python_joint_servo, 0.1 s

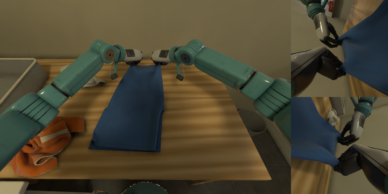R joints 75 25 -71 74 56 -36 -29, 691 -69 116, 58 -6 -81, 33 93 16, 0, tips 14 37 124, 22 51 126, 2 49 126. L joints 65 16 -50 71 49 -46 -43, 696 54 116, 58 5 -81, -30 94 -16, 1, tips 14 -33 125, 22 -49 125, 8 -49 126. Torso joints 261. Base. Head 0 53. Camera 161 0 528, 61 0 -79, 0 -100 0
right.servo_j([1.312, 0.431, -1.241, 1.300, 0.971, -0.625, -0.499])
right.gripper.move(0.000)
right.move_thumb(0.014, 0.037, 0.124)
right.move_index(0.022, 0.051, 0.126)
right.move_middle(0.002, 0.049, 0.126)
left.servo_j([1.131, 0.279, -0.868, 1.245, 0.858, -0.804, -0.754])
left.gripper.move(0.001)
left.move_thumb(0.014, -0.033, 0.125)
left.move_index(0.022, -0.049, 0.125)
left.move_middle(0.008, -0.049, 0.126)
torso.move(0.261)
base.move(0.000, 0.000, 0.000)
head.move(-0.001, 0.918)

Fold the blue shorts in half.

right.servo_j([1.325, 0.481, -1.231, 1.441, 0.911, -0.716, -0.414])
right.move_thumb(0.018, 0.067, 0.111)
right.move_index(0.018, 0.028, 0.115)
right.move_middle(0.005, 0.038, 0.119)
left.servo_j([1.123, 0.325, -0.868, 1.396, 0.808, -0.898, -0.667])
left.gripper.move(0.000)
left.move_thumb(0.018, -0.063, 0.112)
left.move_index(0.018, -0.029, 0.115)
left.move_middle(0.005, -0.038, 0.120)
